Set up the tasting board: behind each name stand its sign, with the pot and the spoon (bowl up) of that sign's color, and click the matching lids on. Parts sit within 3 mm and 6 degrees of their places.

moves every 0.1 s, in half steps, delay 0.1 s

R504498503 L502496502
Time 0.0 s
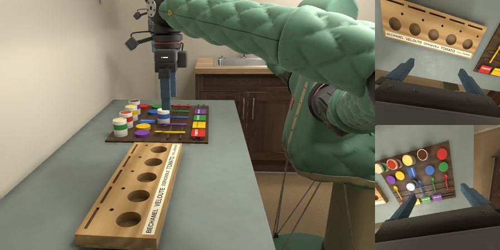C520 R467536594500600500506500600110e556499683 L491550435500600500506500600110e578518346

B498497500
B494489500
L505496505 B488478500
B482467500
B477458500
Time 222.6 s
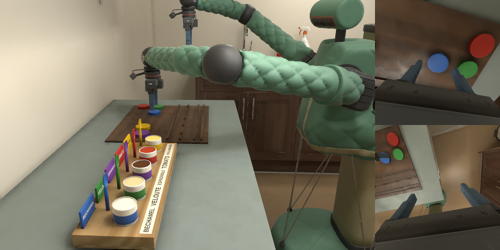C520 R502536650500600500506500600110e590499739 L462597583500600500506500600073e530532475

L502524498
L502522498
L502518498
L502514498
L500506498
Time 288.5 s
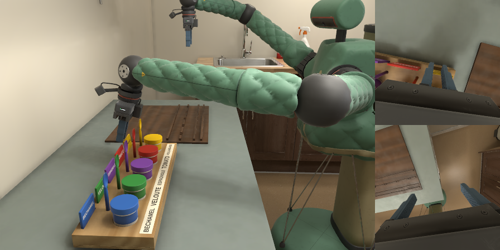C520 R502536650500600500506500600110e590499739 L450590471474597501505500600020e577542412

L508496501
L508496501
hold
hold
hold
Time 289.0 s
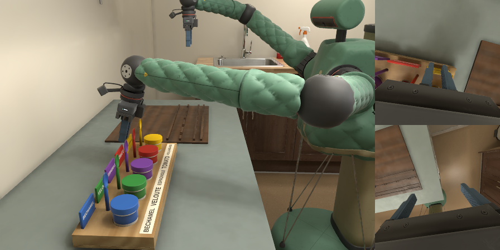C520 R502536650500600500506500600110e590499739 L451590471474597501505500600020e578543411

L498496502
L493496503
L493496503
L496494501
L498488502
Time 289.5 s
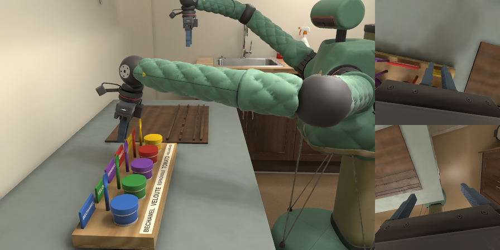C520 R502536650500600500506500600110e590499739 L450590471474597501505500600020e577543412

L500482500
L503474494e491488509
L503466484
L500466465
L497472445
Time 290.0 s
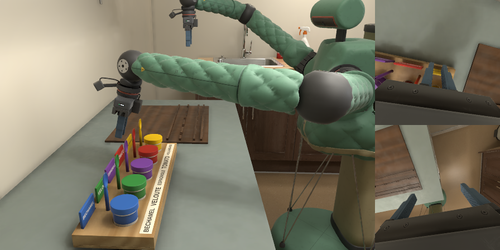C520 R502536650500600500506500600110e590499739 L449585469474597501505500600020e577540412

L495486432
L495500428
L497508441e502504498
L498510459e498504502
L501506480
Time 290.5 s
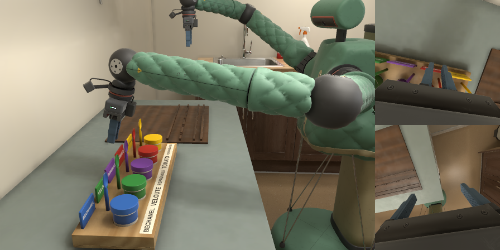C520 R502536649500600500506500600110e590499739 L447584451474597502505500600020e582542409

L501504494
hold
hold
hold
L504506501
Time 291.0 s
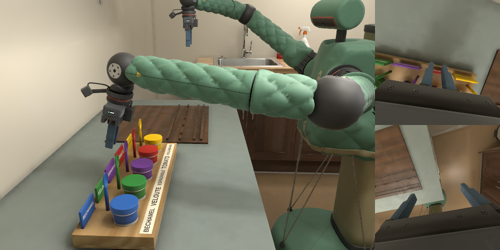C520 R502536650500600500506500600110e590499739 L447585449474597501505500600020e582543409

L504514501
L502516500
L502512502
L502506502
L504502503
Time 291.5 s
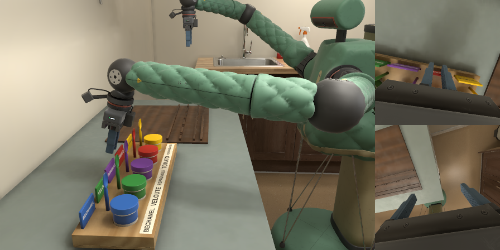C520 R502536650500600500506500600110e590499739 L447589449474597501505500600020e582544408

L508498501
L510496502
L510496502
L510496502
L508496501
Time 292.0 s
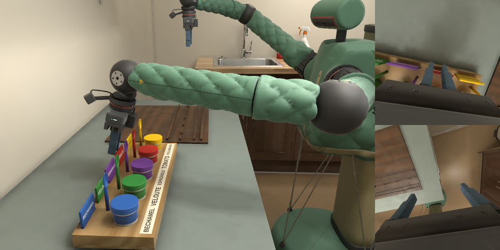C520 R502536650500600500506500600110e590499739 L449590449474597501505500600020e583545407

L508496501
L508496503
hold
hold
hold
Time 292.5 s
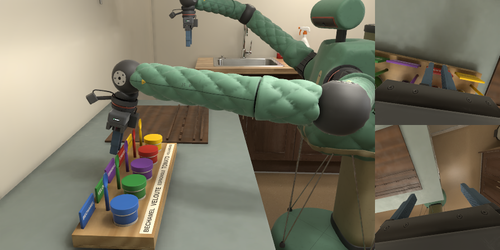C520 R502536650500600500506500600110e590499739 L450590449474597501505500600020e584545407

L500496502
L496496501
L494496501
L493494503
L497488504
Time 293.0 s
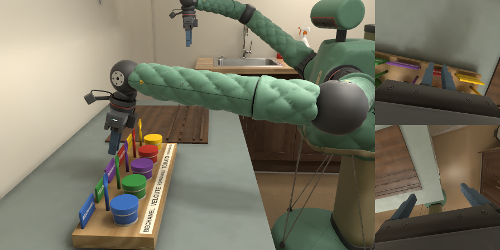C520 R502536650500600500506500600110e590499739 L448590449474597501505500600020e583545408

L500482500
L501472492
L501466482e489490508
L500466464e495488505
L498470447e497492504
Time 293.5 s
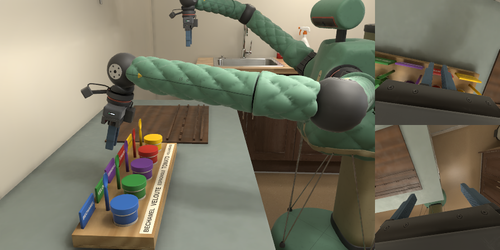C520 R502536650500600500506500600110e590499739 L448583444474597501505500600020e584543407

L496486435
L495500430
L497510441
L498510461
L500506478
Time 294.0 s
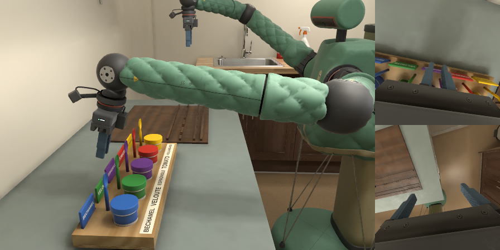C520 R502536649500600500506500600110e590499739 L446584428474597502505500600020e585545406

L501502492
hold
hold
hold
L504506503
L504514503
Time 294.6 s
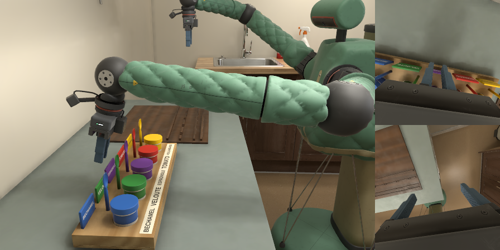C520 R502536650500600500506500600110e590499739 L446585427474597501505500600020e586545406

L502514500
L502510502
L502506502
L504502503
L506498501
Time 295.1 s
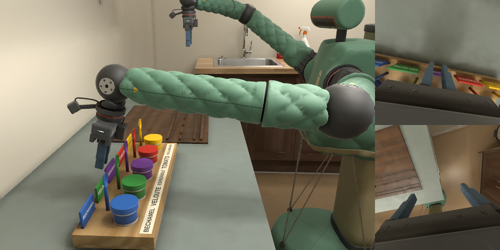C520 R502536650500600500506500600110e590499739 L446589427474597501505500600020e586547406

L510496502
L512496502e491496505
L510496502
L508494501
L508496501
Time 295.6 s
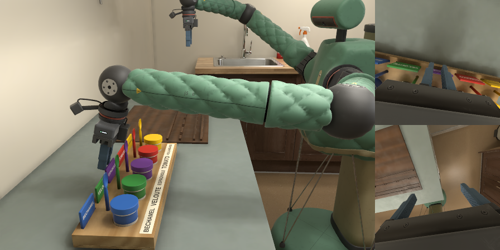C520 R502536650500600500506500600110e590499739 L448590427474597501505500600020e588546405

L508496501
hold
hold
hold
L500496502
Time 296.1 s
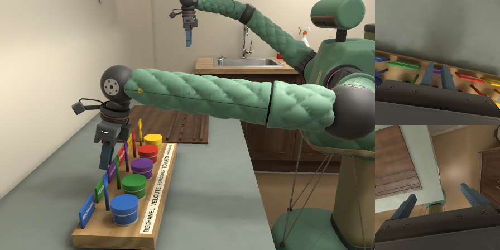C520 R502536650500600500506500600110e590499739 L449590427474597501505500600020e588546404

L495496503
L493496503
L493494503
L498488502
L502478502
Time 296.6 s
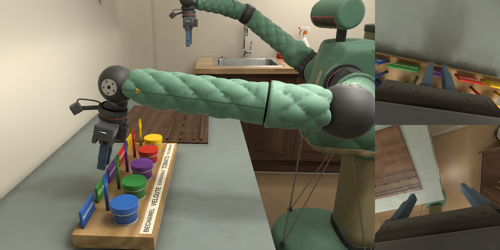C520 R502536650500600500506500600110e590499739 L447590427474597501505500600020e587546405

L504462503
L508448503
L516432503e495480507
L530422501e504476503
L547412499e517482495
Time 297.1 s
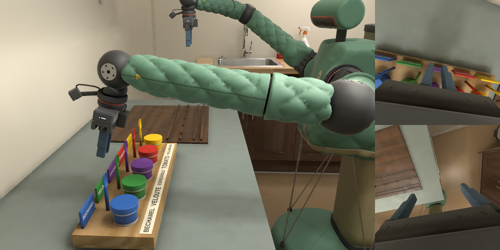C520 R502536650500600500506500600110e590499739 L449577427474597501505500600020e589542405

L557410499500500500540e526488490
L557420497500500500540e522488491
L551436498500500500540e513492494
L536452500500500500540e509492497
L522470502500500500537
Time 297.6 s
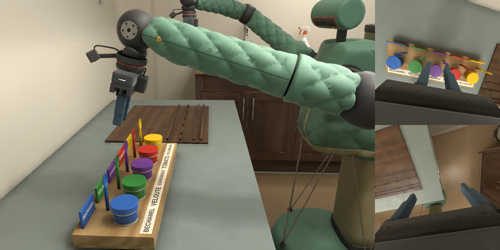C520 R502536650500600500506500600110e590499739 L463557426473596501505500600053e597539401

L512484504
hold
hold
hold
hold
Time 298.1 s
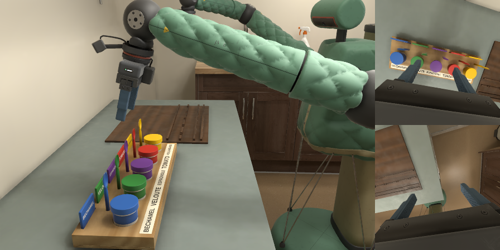C520 R502536650500600500506500600110e590499739 L465555426474596501505500600079e598539401

hold
hold
hold
hold
hold
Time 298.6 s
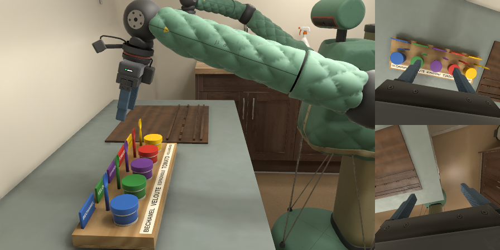C520 R502536650500600500506500600110e590499739 L465555426474596501505500600079e598539401

done
